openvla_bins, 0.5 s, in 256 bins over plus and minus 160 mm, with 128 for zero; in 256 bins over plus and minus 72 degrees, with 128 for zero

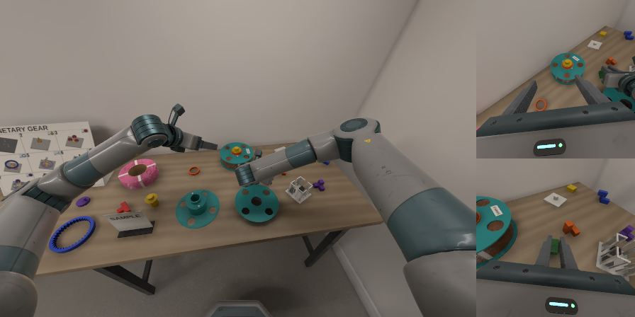R 151 66 792, 47 2 88, 81 39 -44, 19. L -144 -63 660, 33 3 94, 90 29 -32, 100. Base. Head 0 41. Camera 606, 0 -75 -66

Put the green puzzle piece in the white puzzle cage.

130 110 110 125 125 127 33 149 134 129 128 135 135 199 128 128 128 128 128
